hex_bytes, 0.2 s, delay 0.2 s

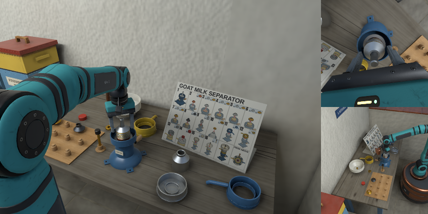R -163 559 800, 0 100 0, -93 0 -36, 70. Camera 724, 0 50 87, 100 0 0

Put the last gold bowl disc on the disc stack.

7E88186A88008008005D1
